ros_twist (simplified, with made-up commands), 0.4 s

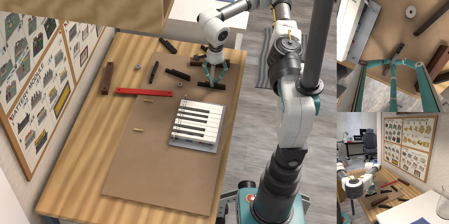R 285 -355 38, 0 0 -100, -20 -98 0, 6, tips 0 -13 199, 5 6 198, -6 6 198. Base. Camera 419 1043 1513, 3 -64 -77, -100 -3 -1

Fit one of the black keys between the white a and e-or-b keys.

twist: {linear: {x: 0.008, y: 0.016, z: 0.103}, angular: {x: 0.00, y: 0.00, z: 0.00}}
gripper: {position: 0.000}
thumb: {thumb_x: 0.000, thumb_y: 0.000, thumb_z: 0.000}
index: {index_x: 0.002, index_y: -0.001, index_z: 0.000}
middle: {middle_x: -0.006, middle_y: -0.004, middle_z: 0.002}
cmd_vel: {linear: {x: 0.000, y: 0.000}, angular: {z: 0.000}}
